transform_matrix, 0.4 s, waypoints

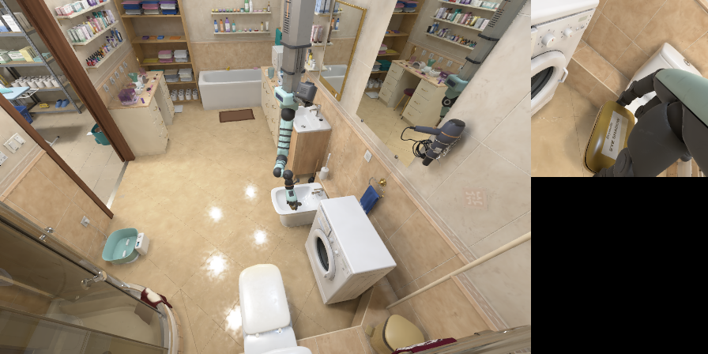R 507 -209 105, 1 0 -100, 98 -18 1, 54, tips 15 0 124, 25 94 126, 5 45 63, -12 42 56, -28 40 51. Base. Camera 1230 -807 1356, -62 31 -72, 44 90 2
matrix: 0.177 0.984 0.013 0.507 0.984 -0.176 -0.003 -0.209 0.000 0.013 -1.000 0.105; gripper: 0.054; thumb: 0.015 0.000 0.124; index: 0.025 0.094 0.126; middle: 0.005 0.045 0.063; ring: -0.012 0.042 0.056; little: -0.028 0.040 0.051
base: 0.000 0.000 0.000

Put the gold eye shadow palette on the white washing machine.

matrix: 0.176 0.984 0.014 0.507 0.984 -0.176 -0.001 -0.209 0.002 0.014 -1.000 0.105; gripper: 0.039; thumb: 0.016 0.016 0.125; index: 0.024 0.079 0.127; little: -0.027 0.038 0.053
base: 0.062 0.069 0.149
